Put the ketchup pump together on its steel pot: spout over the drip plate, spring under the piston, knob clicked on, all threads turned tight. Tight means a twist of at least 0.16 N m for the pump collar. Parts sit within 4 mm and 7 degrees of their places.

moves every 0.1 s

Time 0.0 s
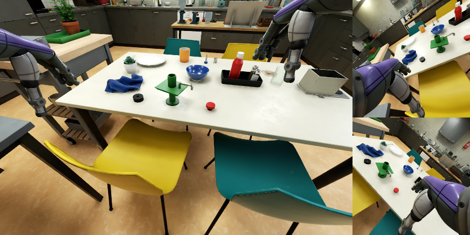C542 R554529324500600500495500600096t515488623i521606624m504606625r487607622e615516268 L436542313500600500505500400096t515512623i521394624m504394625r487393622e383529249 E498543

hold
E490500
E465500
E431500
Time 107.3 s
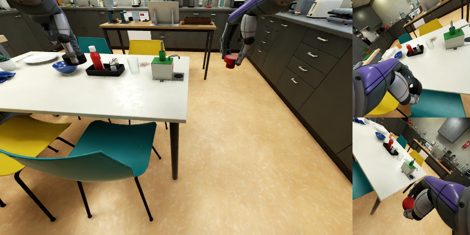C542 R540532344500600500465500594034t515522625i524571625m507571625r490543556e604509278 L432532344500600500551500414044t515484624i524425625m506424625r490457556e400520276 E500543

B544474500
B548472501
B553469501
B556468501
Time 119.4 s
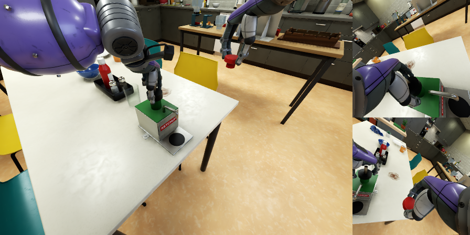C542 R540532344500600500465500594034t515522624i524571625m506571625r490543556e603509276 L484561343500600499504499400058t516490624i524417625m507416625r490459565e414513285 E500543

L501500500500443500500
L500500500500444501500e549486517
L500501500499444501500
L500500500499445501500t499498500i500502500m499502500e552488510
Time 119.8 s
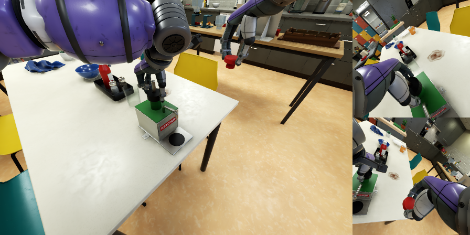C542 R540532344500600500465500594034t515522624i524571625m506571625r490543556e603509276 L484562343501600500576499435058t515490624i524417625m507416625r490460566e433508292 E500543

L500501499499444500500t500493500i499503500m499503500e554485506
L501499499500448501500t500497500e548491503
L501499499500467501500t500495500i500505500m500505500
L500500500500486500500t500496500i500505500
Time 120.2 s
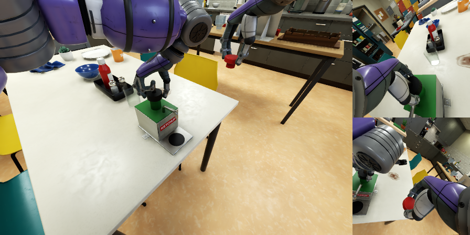C542 R540532344500600500465500594034t515522624i524571625m506571625r490543556e603509276 L484561343500600500599500489050t515486624i523420625m506420625r490460566e451505294 E500543

Li500505500m500505500
L500500500500500500500t500499500i500501500m500501500
Lt501490499i500504500m500503499r500500499
Lt501482497i499507499m500507498r500500497
L500500500500505500500t501478496i499510499m500510498
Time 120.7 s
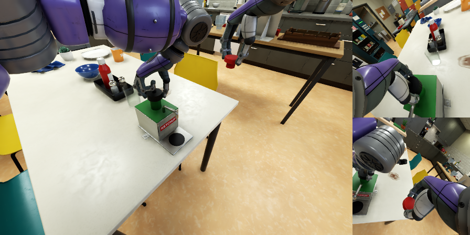C542 R540532344500600500465500594034t515522624i524571625m506571625r490543556e603509276 L484561343500600500600500492045t515483624i524423625m506422625r490459564e452505294 E500543

Ri498491498m501491497 L500500500500525500500t501480496r500500497
L500500500500546500500t501478495i499512498m500511497r500500497e465486491
L500500500500554500500
L500500500500555500500r500499497
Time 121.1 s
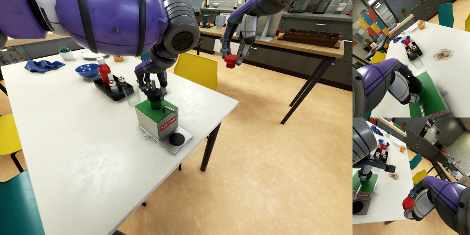C542 R540532344500600500465500594034t515522624i523570625m507571625r490543556e603509276 L484561343499600500574500432044t515482624i524423625m506423625r490459560e440501291 E500543

L500500500500556499500e448499484
L500500500500556499500
L500500500500556500500r500499497e454511483
L500500500500556500500
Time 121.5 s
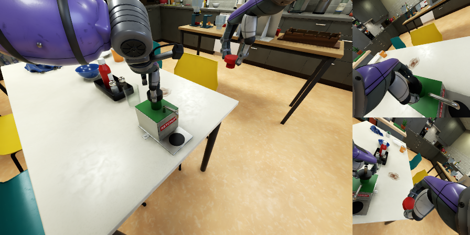C542 R540532344500600500465500594034t515522624i523570625m507571625r490543556e603509276 L484561343500600500509500400044t515482624i524423625m506423625r490458558e419503284 E500543

L500500500500551500500
L500500500500548500500e479517492
L500500501500546500500
L500500501499544499500
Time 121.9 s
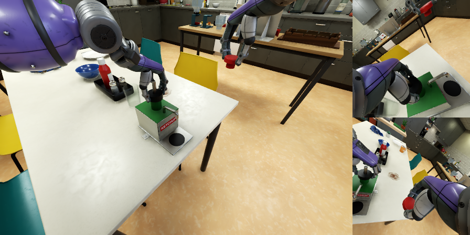C542 R540532344500600500465500594034t515522624i523570625m507571625r490543556e603509276 L484562343500600500434500425044t515482624i524423625m506423625r490458556e408511280 E500543

L500500501500546499500e501535509
L500500500500547500500
L500501500500550501500
L501501500500553500500
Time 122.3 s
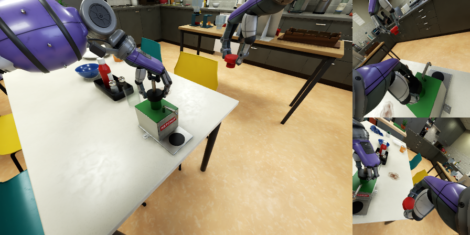C542 R540532344500600500465500594034t515522624i523570625m507571625r490543556e603509276 L484561343500600500401500487044t516482624i524423625m506423625r490458556e412523286 E500543

L501501500500551500500t501484497i499508499m500508499r500499500
L501500499500535500500t500494500i500503500m500503500r500499500
L501500499499512501500t500501500i500499500m500499500r500501500
L500501499499481501500t499501500i500499500r500501500
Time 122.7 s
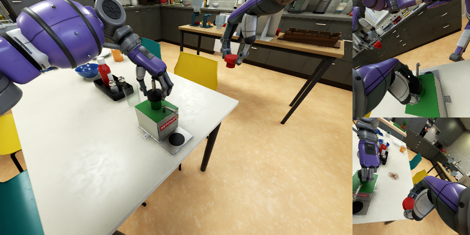C542 R540532344500600500465500594034t515522624i523570625m507571625r490543556e603509276 L484561343500600500402500522047t516485625i524422625m506422625r490458556e423526292 E500543

L500501500500457501500t500501500i500498500m500498500e463495480
L499500499500449500500t500501500i500498500m500497500
L500499499500448500500t500505500i500495500m500495500r500500502
Re500501500 L500500500500450500500r500501505e481480484
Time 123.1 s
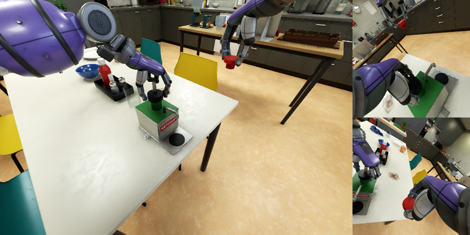C542 R540532344500600500465500594034t515522624i523570625m507571625r490543556e603509276 L484562343499600500413499451054t515487625i524418626m506418625r490458557e410523284 E500543

L501500500500452499500m500498500r500501505
L500500499500453499500i499500500r500501506
L500499500500453500500r500501505e507493504
L501499500500450500500
